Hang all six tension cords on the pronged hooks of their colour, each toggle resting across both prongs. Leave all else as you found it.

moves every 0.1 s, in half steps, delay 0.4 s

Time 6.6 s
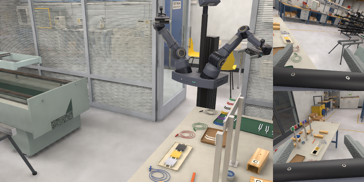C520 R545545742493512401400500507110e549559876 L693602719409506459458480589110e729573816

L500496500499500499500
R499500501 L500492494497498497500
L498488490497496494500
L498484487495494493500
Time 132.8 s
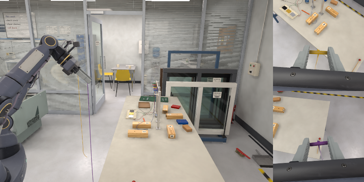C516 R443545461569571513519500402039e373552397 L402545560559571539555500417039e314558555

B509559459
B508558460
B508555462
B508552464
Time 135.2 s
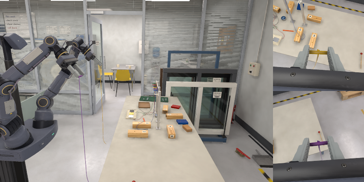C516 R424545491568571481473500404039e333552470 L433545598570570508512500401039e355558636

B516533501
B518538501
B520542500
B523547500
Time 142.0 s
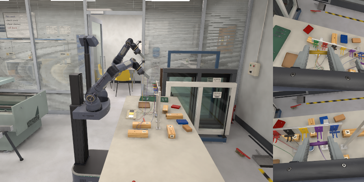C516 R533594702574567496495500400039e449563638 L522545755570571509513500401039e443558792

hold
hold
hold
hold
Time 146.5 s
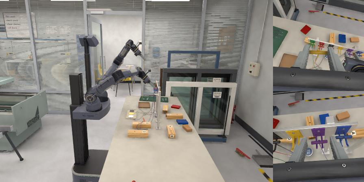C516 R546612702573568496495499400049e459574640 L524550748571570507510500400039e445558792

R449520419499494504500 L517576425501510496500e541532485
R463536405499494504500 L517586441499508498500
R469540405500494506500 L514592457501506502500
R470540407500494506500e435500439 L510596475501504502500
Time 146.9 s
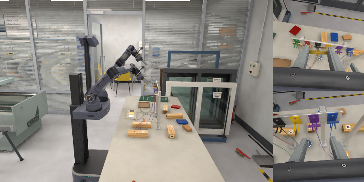C516 R528604698573569497496500400049e449566632 L528563730574568501501500400039e452562789

R469542405500494506500e433502444 L509602488499504503500
R471542404499494504500e431504451 L508602497499502504500
R473540408499494504500e432506459 L506594500499500504500
R471538408499496504500e438508463 L504574499499500504500
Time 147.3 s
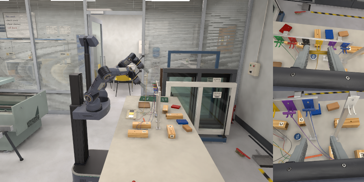C516 R520613675570572501501500400049e430563614 L532585717574567497496500400039e461570788

R473536414499496504500 L503552501
R478528434499496504500 L498524501
R485520452 L499508503
R492508477
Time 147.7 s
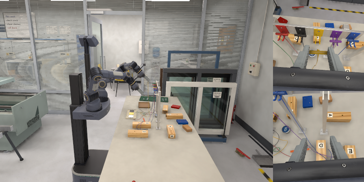C516 R515621656567574503505500400049e418563606 L534604717572569496495500400039e464576791

R496502495500500500500
hold
hold
hold
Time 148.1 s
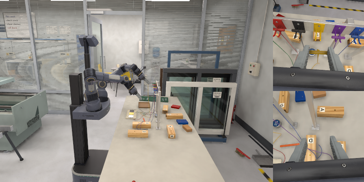C516 R511627643566575505508500400049e408565600 L534609717572570496495500400039e465578792

hold
hold
L497498503
R499498503
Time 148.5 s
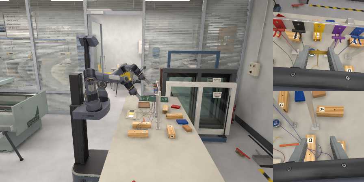C516 R511627643566575505508500400049e408565600 L534609717572570496495500400039e465578792

hold
hold
hold
hold
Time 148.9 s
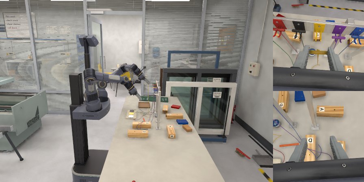C516 R511627643566575505508500400049e408565600 L534609717572570496495500400039e465578792

hold
hold
hold
L513510502
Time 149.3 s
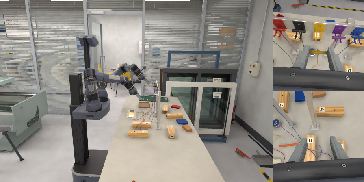C516 R511627643566575505508500400049e408565600 L534609717572570496495500400039e465578792

L530520500
L538524499e521526488
L540522498e521528488
L538514499
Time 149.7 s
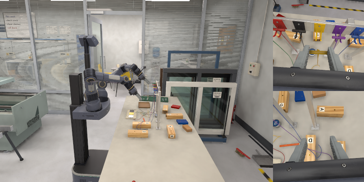C516 R511627643566575505508500400049e408565600 L535609717572570496495500400039e465578792

L534508500
L530504500
L525506499
L515508501
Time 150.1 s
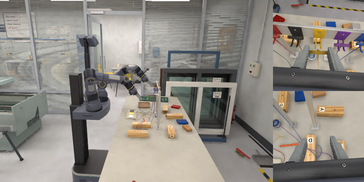C516 R511627643566575505508500400049e408565600 L544614716571570496495500400039e469583790

L504510501
L498508501
hold
hold
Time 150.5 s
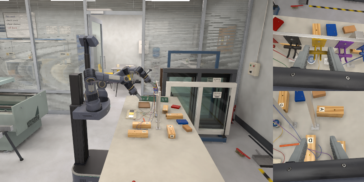C516 R511627643566575505508500400049e408565600 L550616716572570496495500400039e471586787

hold
hold
hold
hold
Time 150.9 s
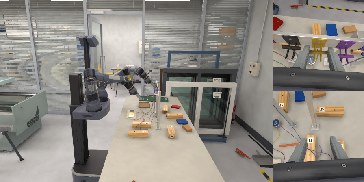C516 R511627643566575505508500400049e408565600 L551617716572570496495500400039e472586787

hold
hold
hold
hold
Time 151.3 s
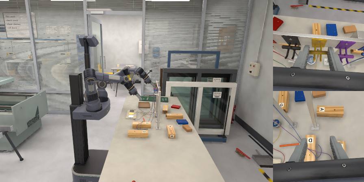C516 R511627643566575505508500400049e408565600 L551617716572570496495500400039e472586787

hold
hold
hold
hold
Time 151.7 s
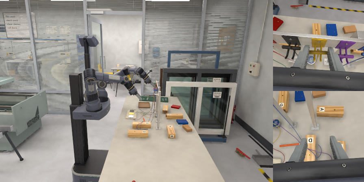C516 R511627643566575505508500400049e408565600 L551617716572570496495500400039e472586787

hold
hold
hold
hold
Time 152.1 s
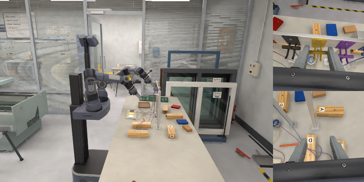C516 R511627643566575505508500400049e408565600 L551617716572570496495500400039e472586787

hold
hold
L498498501500502500510
hold
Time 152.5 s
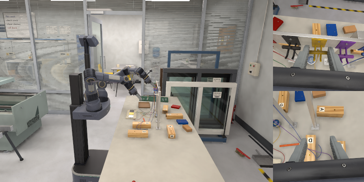C516 R511627643566575505508500400049e408565600 L551617716572570496495500400039e472586787

L499498503500500500500
hold
L494496502
L485484501
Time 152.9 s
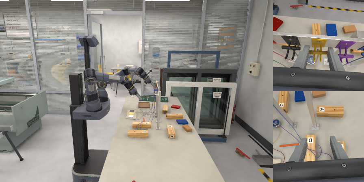C516 R511627643566575505508500400049e408565600 L551617716572570496494500400039e472586787

L476470504
L461458510
L447452517
L437448521e469470526
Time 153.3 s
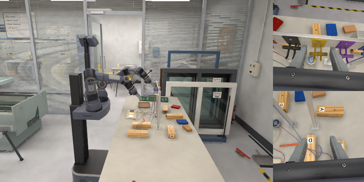C516 R511627643566575505508500400049e408565600 L550616716572570496494500400049e471586787

L432444525e466470529
L435448526e463470528
L441452524
L453464517
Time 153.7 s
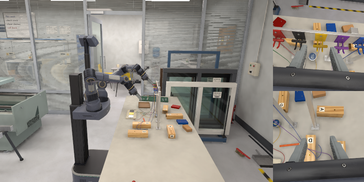C516 R511627643566575505508500400049e408565600 L539606719572569496494500400049e465579792

L466474512
L483488506
hold
hold
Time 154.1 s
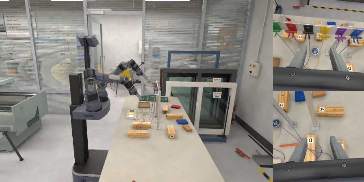C516 R511627643566575505508500400049e408565600 L527596724572569496494500400049e457573797

L498498501
hold
hold
hold
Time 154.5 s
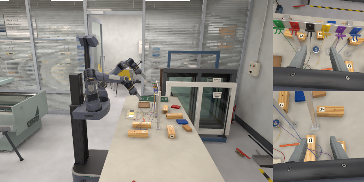C516 R511627643566575505508500400049e408565600 L525595724572570496494500400049e456572798

hold
hold
hold
hold
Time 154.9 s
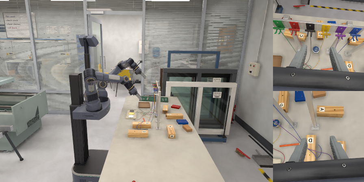C516 R511627643566575505508500400049e408565600 L525595724572570496494500400049e456572798

hold
hold
hold
hold
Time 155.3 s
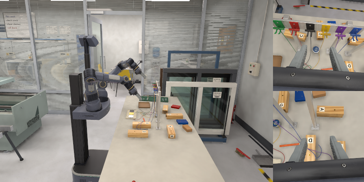C516 R511627643566575505508500400049e408565600 L525595724572570496494500400049e456572798

done
